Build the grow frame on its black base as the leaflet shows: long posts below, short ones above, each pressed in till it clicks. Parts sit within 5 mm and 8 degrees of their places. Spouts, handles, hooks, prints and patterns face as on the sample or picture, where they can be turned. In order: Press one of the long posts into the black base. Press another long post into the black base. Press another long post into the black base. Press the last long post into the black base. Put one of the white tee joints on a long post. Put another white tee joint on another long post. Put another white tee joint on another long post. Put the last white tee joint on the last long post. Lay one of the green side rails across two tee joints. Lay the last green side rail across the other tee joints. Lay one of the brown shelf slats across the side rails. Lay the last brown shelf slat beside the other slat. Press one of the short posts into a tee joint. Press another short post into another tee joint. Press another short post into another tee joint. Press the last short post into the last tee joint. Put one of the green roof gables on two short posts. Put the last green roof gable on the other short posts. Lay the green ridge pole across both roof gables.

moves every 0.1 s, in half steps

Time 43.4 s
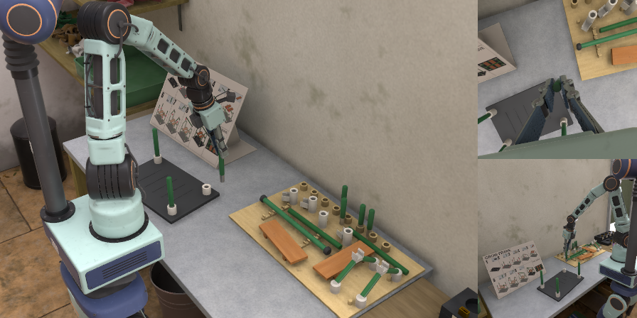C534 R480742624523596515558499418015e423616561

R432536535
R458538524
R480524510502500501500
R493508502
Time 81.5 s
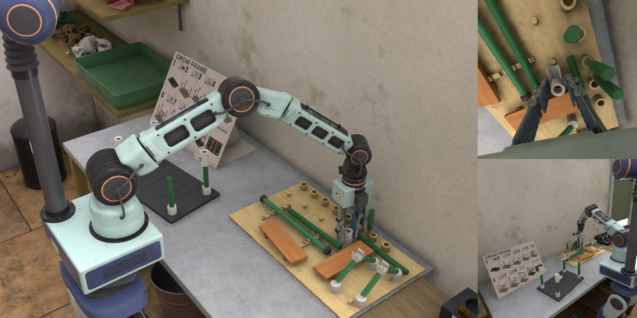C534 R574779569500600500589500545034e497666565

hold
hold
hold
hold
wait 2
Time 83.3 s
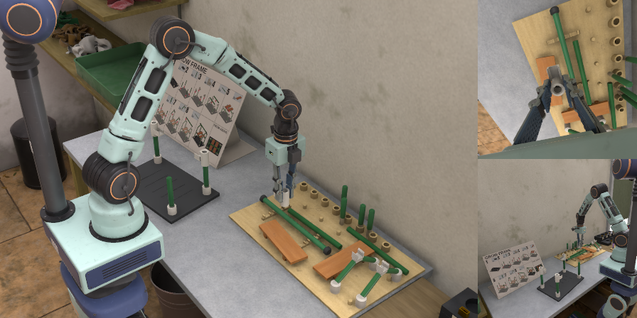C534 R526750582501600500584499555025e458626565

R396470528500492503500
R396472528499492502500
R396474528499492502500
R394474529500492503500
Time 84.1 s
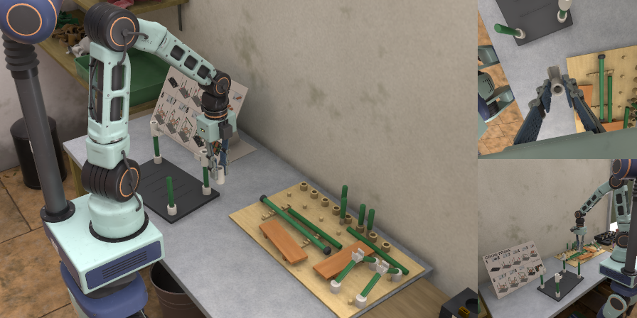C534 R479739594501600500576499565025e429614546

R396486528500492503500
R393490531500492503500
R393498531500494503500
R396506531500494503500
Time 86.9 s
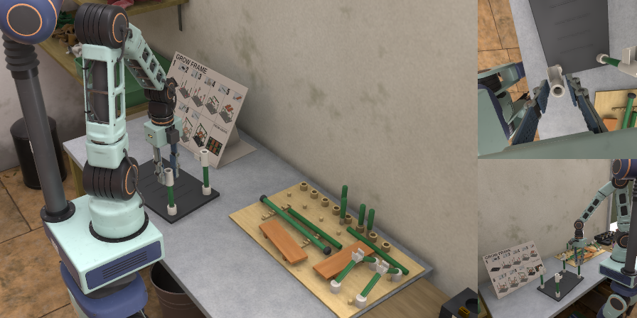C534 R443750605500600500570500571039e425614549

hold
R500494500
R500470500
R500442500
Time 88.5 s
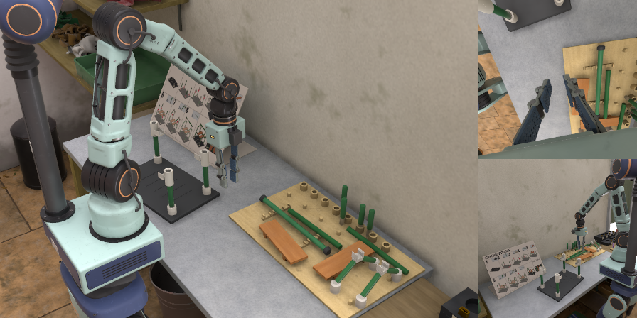C534 R492744588504600495574501567028e434615552

R601524467495504494500
R602526465496504495500
R599526466496502495500
R598526467496504495500
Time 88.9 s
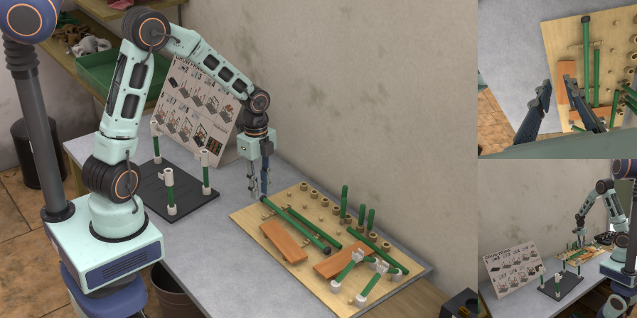C534 R514749580506599492576501565028e446620562

R598526467495504494500
R598526467495504494500
R599526466496502495500
R599526466496502495500
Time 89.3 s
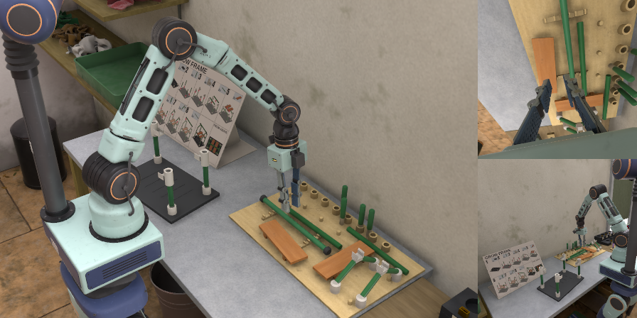C534 R536755573508599488577501563028e461629567

R601526467498504493500
R597526469496504495500e562550513
R596526466495504494500
R599528466495504494500
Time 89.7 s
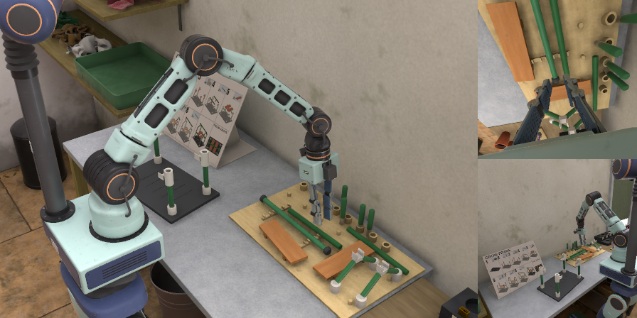C534 R557761565511598484579501561028e476640570

R598530467496504495500
R600530469496504495500
R600530469496504495500
R598530467496502495500
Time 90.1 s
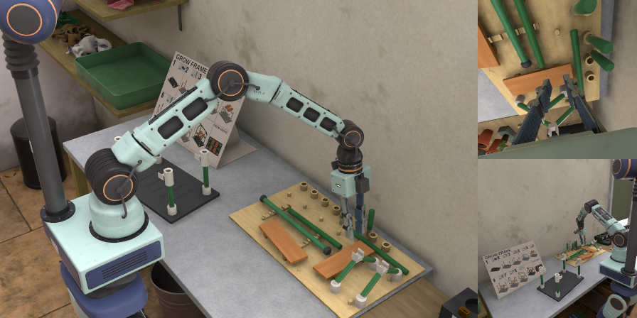C534 R579768558512597481581501558028e491656568

R596530466496502495500
R595532468496502495500
R580532474
R559528484
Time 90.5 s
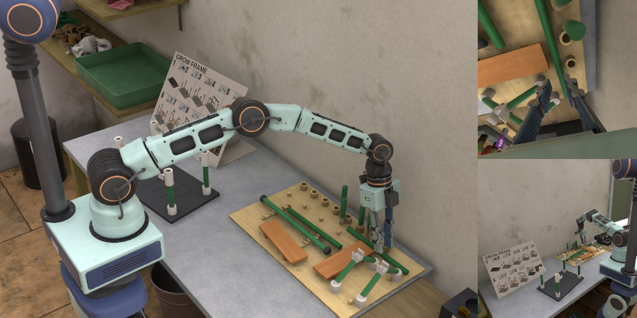C534 R597775552513597479582501558028e503677561

R531514491
R511504498
hold
hold
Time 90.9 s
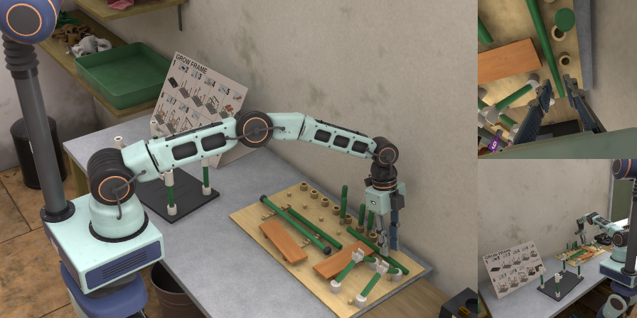C534 R600776551514597479582500558028e506684558

R498518499
R497534498
R497538498
R500528500
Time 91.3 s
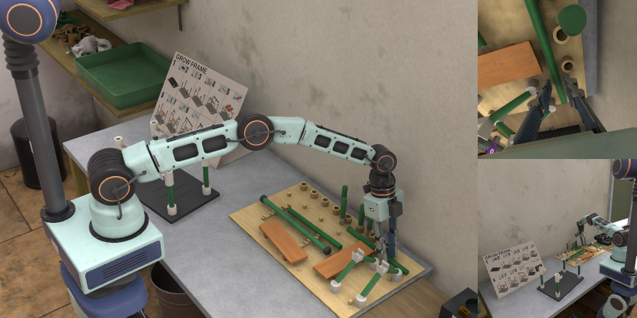C534 R599782551514597479582500558028e506686559

R500514500
hold
R500502500
R500502500500500500472
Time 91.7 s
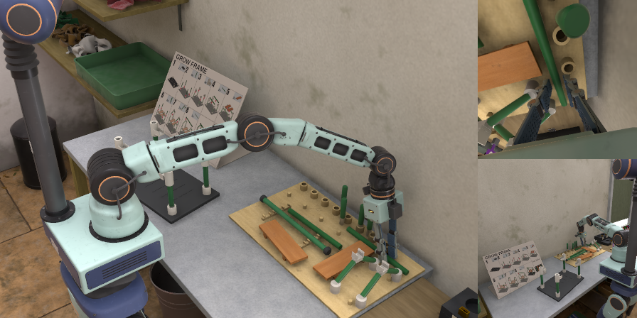C534 R599783551515597479582500558028e506687559

hold
hold
hold
hold
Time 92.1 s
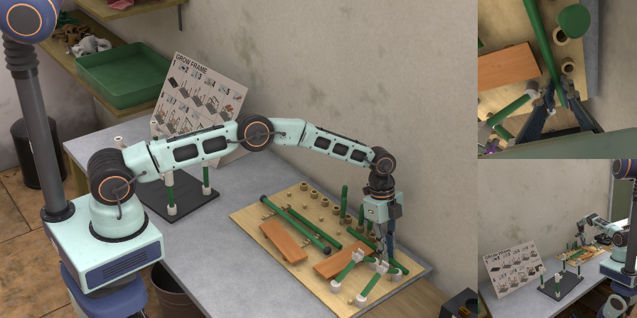C534 R599783551515597479582500558015e506687559

hold
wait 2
R494470501
R484440501e483444517
R459422505
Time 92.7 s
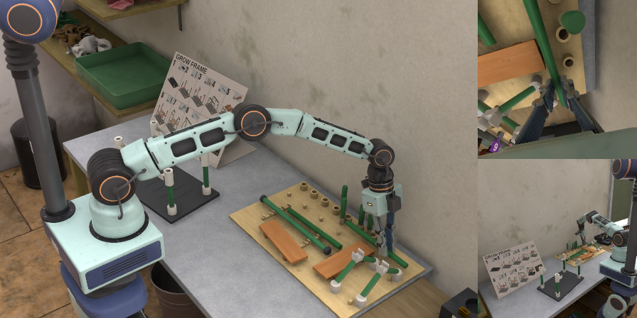C534 R597775551515597479582500558015e504680560

R430428508
R413436511500498503500
R403446514
R398454517502498504500
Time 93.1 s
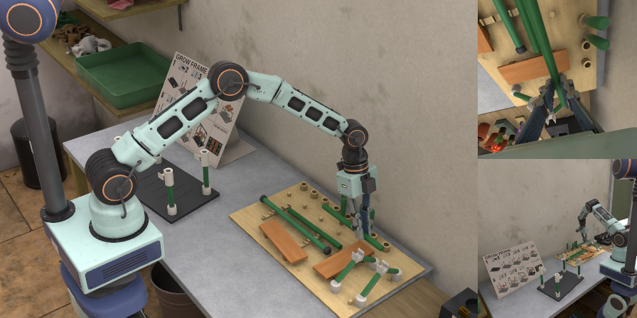C534 R578762554515597480581499559015e491655566

R399460520
R399464523500498503500
R398468525500496503500
R397470526502496504500
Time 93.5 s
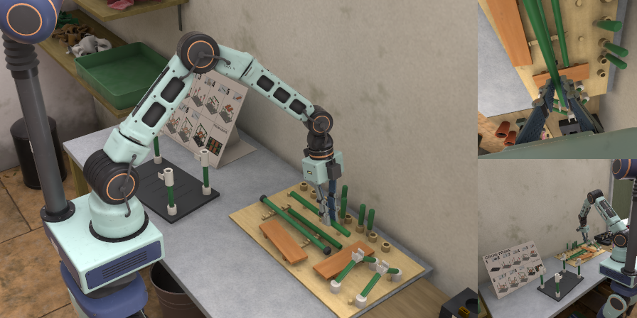C534 R555754559516597482579499561015e474637567

R398472527
R399474530501498506500e424454499
R396474533
R398476535500498503500
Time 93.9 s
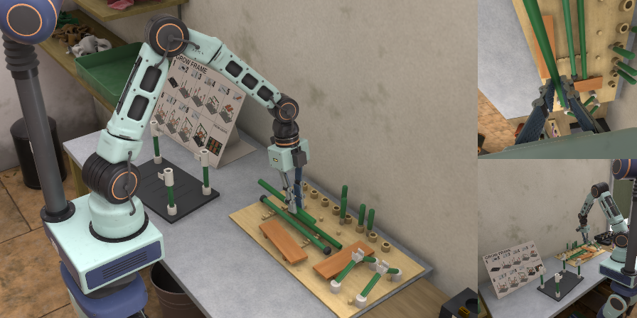C534 R533748565514597483578499562015e457626566

R399478533500498503500
R400480536502498504500
R400480539502498504500
R402480540500498503500
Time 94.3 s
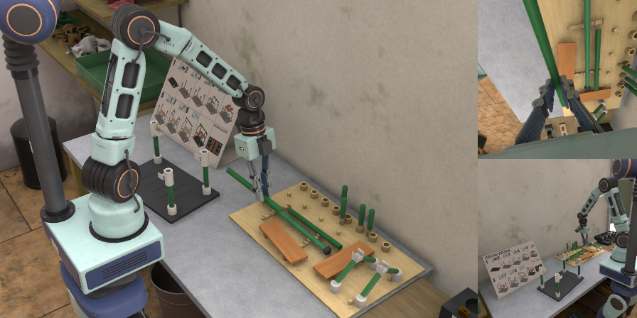C534 R511744573514598485577499564015e441618559

R402480543500498503500
R401482544502496504500
R403482545
R403484548500498503500
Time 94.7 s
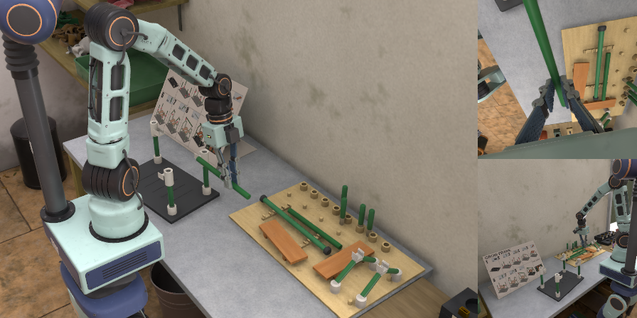C534 R489739583513598486575499566015e430614549

R405484549500498503500
R404486551502498504500
R405486552502498504500
R406486555502496504500
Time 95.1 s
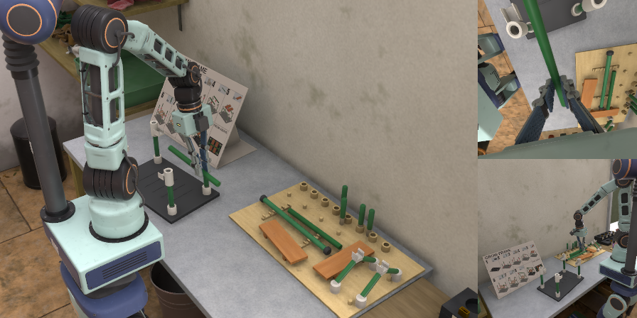C534 R468736593513598486574500567015e425613543

R406488558
R406488561503498502500
R408490562503498502500
R409490565502498504500
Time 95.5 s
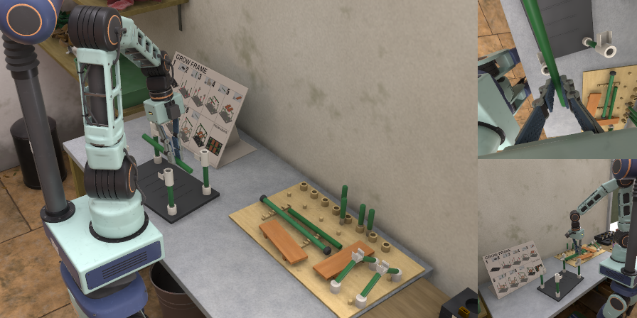C534 R447734606512599488573499569015e423613544

R411492564502498504500
R416496565
R426502557
R452518539
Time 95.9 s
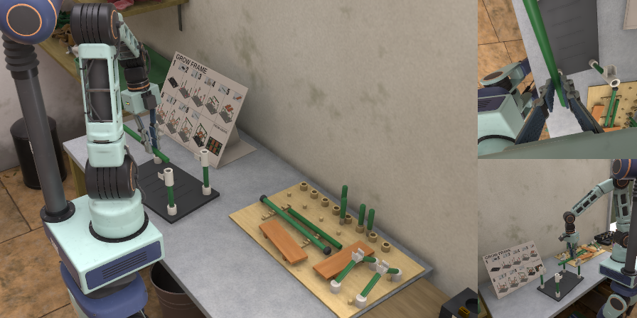C534 R430734619511599488572500569015e421614553

R477530521e488508533
R494522508
hold
hold
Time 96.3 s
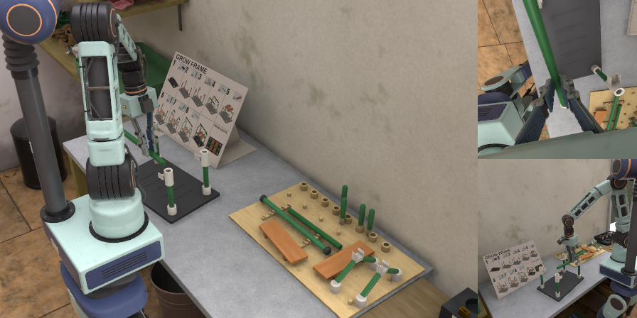C534 R428738620511599489572500569015e419615557

hold
R498506499500498500500
R497512498498496499500
R500516497
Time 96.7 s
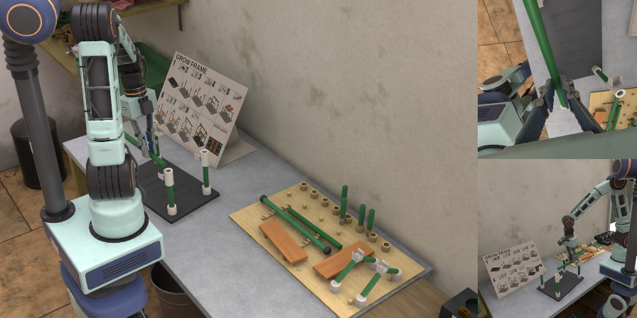C534 R428739620511599489571500570015e419616558

R501518498
R502520497
R504518495
R504518495498500499500
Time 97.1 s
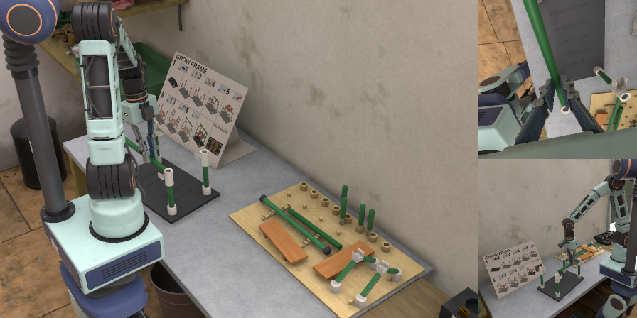C534 R429743619511599488571500570015e419616560

R503520500497500498500
R499524502495500496500
R498524503493500492500
R498522503493500492500
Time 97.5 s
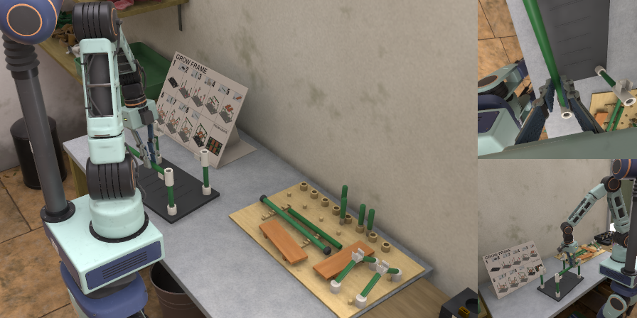C534 R428749619515597484571501570015e418618567

R498518503495500494500
R498510503496500495500
R499506502
hold
hold
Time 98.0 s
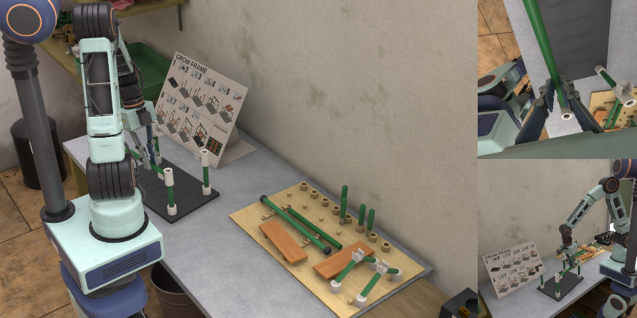C534 R428750620518597481571500570015e416620570

R500506500500500500514
hold
hold
hold
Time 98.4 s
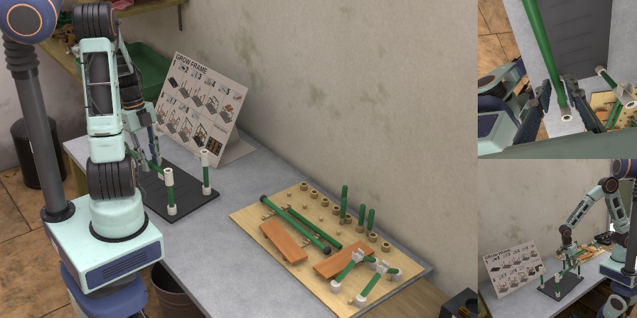C534 R428751620518597481571500570029e416620571

hold
hold
R506484499500502500500
R516458495500506500500
R530446490500514503500
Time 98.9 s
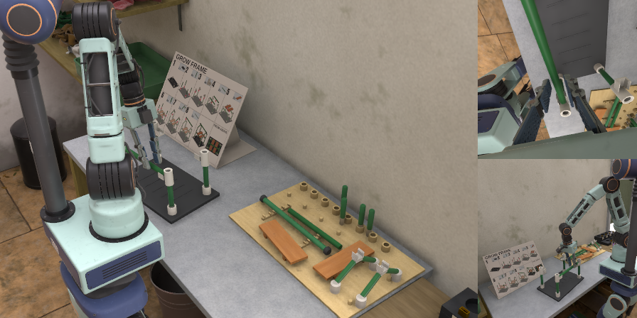C534 R430746619518597481573500569029e417619568

R548454485500526503500
R553470484502534501500
R549482486502538501500
R545488486502538501495
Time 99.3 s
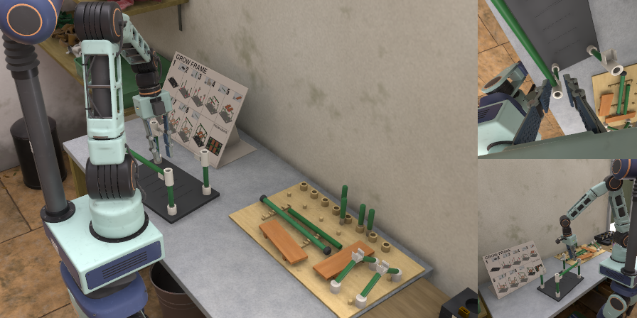C534 R440739616511597479587501550029e421617562

R547494487503538500500
R545496486503536500500
R544498487503536500500
R544500487503536500500
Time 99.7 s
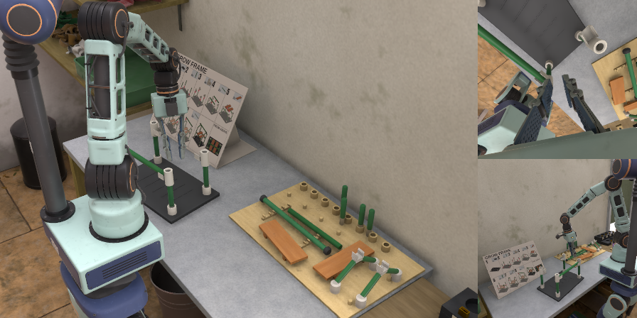C534 R450738614505598479597500524024e424616561

R545502486503536500500
R545502486503536500500
R544502487503536500500
R545504489503538500500
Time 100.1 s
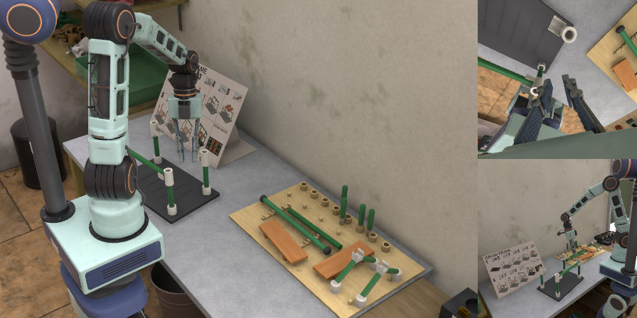C534 R460738611499598480600500496024e427617562

R545506489503536500500
R544506487503536500500
R544506487504536498500
R544506487504536498500e509504511
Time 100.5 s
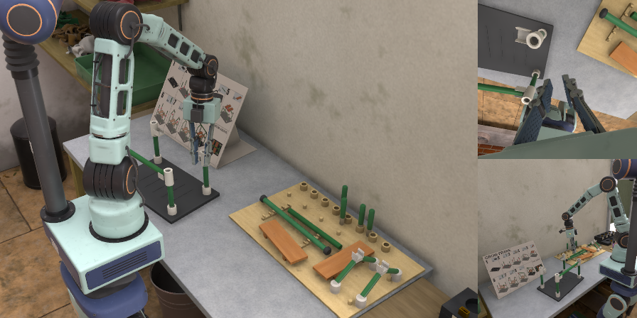C534 R470739608494599484595501469024e430618563

R544508487503536500500
R544508487501538498500
R547510487502538497500
R544510487502536497500
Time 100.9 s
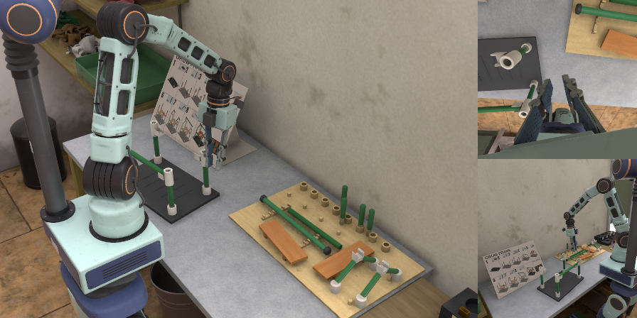C534 R480741605491599488582501443024e433619567

R544510487502536497500
R543510489502536497500
R544510487502536497500
R544510487502536497500
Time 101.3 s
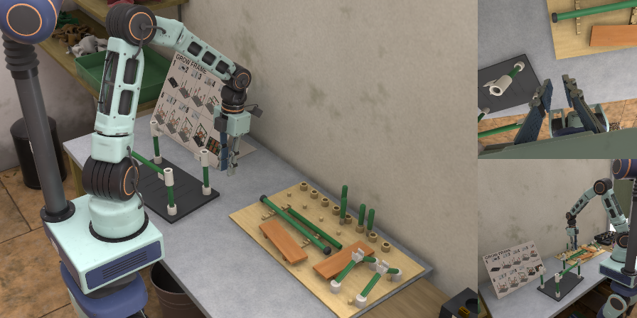C534 R490743603490599492563500423024e437621569

R543512489502536497500
R544512487501536498500
R544512487500536497500
R544514487501536496500
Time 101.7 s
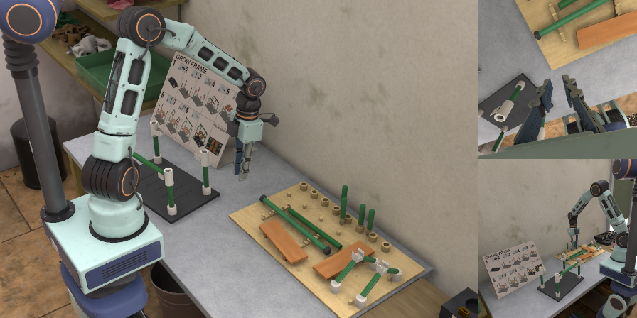C534 R499746600490599496540500408024e442624573

R543514489501536496500
R543512489501536496500
R543514489501538496500
R544514487501538496500e520518520
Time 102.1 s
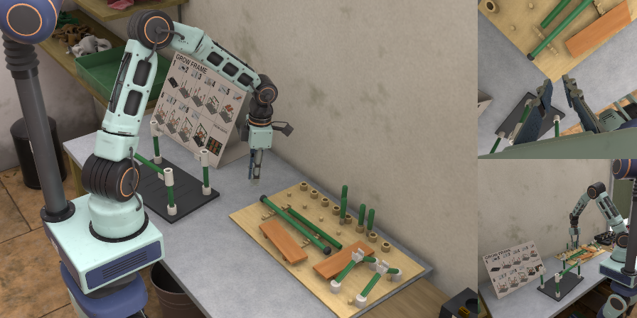C534 R509749598492600499512500401024e447627576

R544516487500536497500e521520523
R543516489500536497500e523520519
R543516489501536496500e521520515
R543516489501536496500
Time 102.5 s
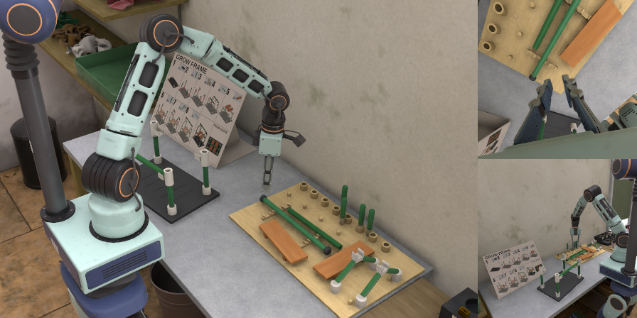C534 R518753595494600501484500401024e452631581

R542518486500536497500
R543518489500536497500
R543518489498538496500
R541518488498538496500
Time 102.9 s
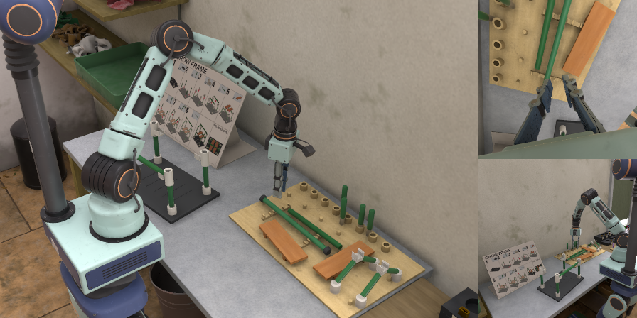C534 R528757592496600501457500410024e458637584

R541520488498536496500
R543522489499536494500
R540522489498536496500
R544526487498536496500
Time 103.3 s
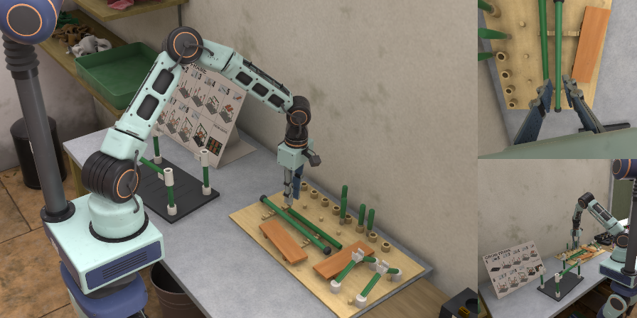C534 R537761590498600501434499425024e464643588

R551534485498536496500
R549544486500530497500
R540550489500520497500
R525540493498510499500
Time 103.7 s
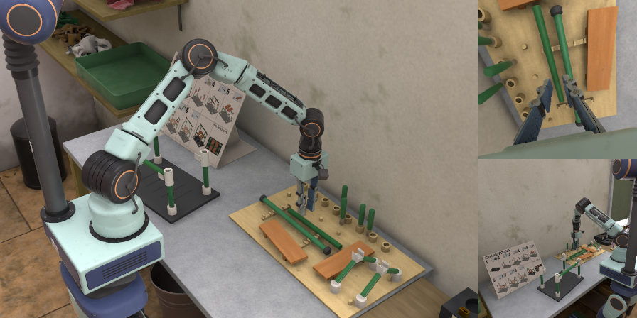C534 R547771587500600500419500441024e472653590

R510518497
R503502500501500498500
R500498500
hold
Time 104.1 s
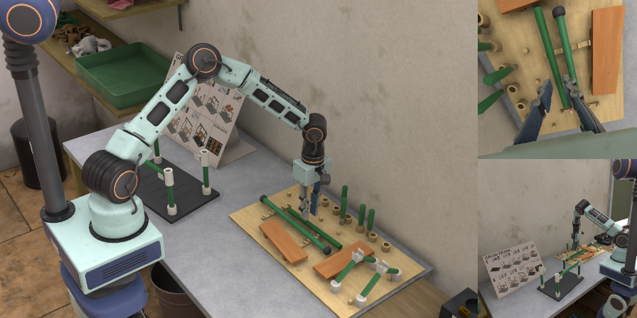C534 R548773586500600500418500443024e474655590

R501506498
R505516496
R505522496
R502522497e507516508
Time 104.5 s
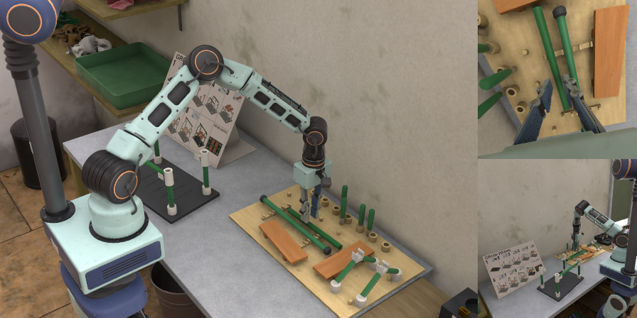C534 R549776586500600500418500443024e475657590

R500516500
hold
R500502500
hold
hold
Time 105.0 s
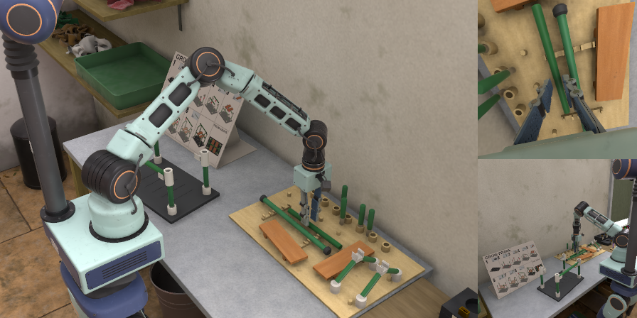C534 R549778586500600500418500442024e476658591

R501514498
R501526498
R500528500
R500520500
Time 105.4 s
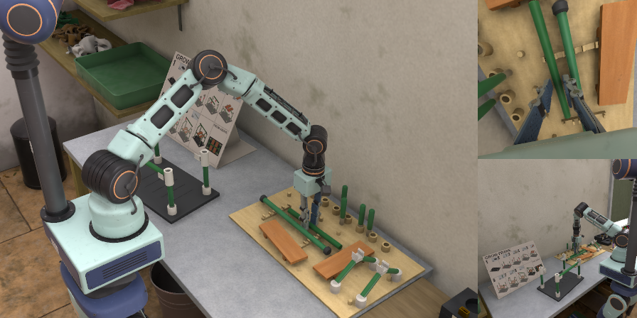C534 R549782586500600500418500443024e477661591

R500512500
R500504500
hold
hold
R500500500500500500476
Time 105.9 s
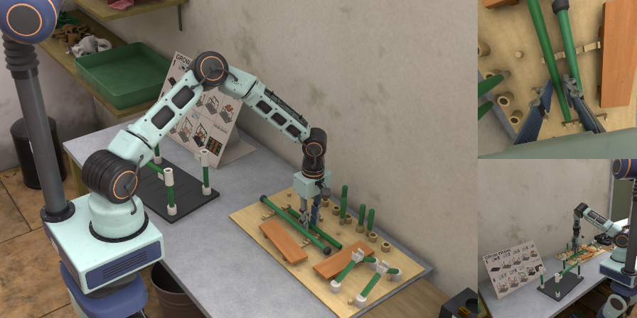C534 R549784585500600500418500443024e478661591

hold
hold
hold
hold
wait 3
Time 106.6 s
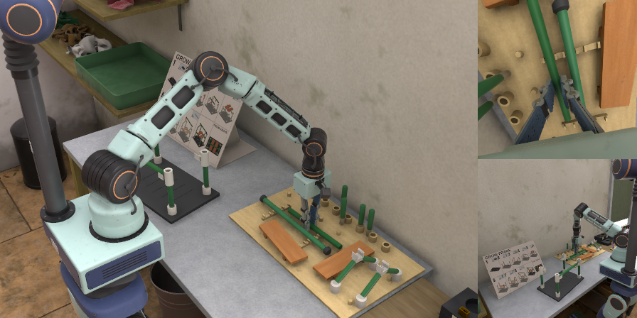C534 R549784585500600500418500443015e478661591

R500472500
R496448502
R480442520
R464450543
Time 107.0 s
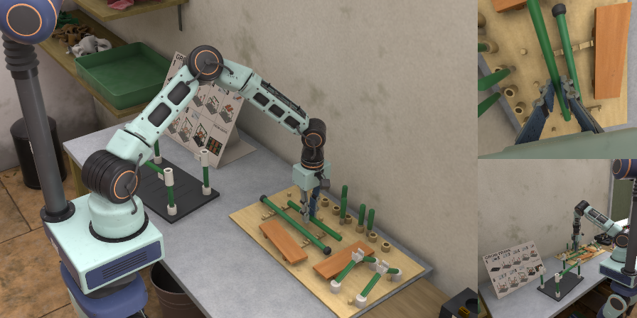C534 R547775587501600500418501443015e474656591

R448454561499498502500
R435454569497496500500
R429456570e424466523
R424456571500496500500e423468518
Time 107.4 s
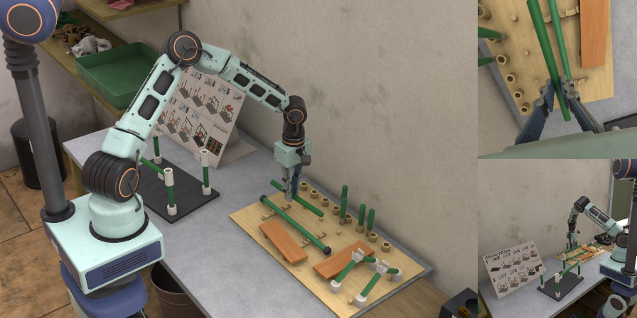C534 R534765602501600499419500441015e459648596

R423458568500496500500
R423460565499496502500
R420460566499496502500
R420462563499496502500
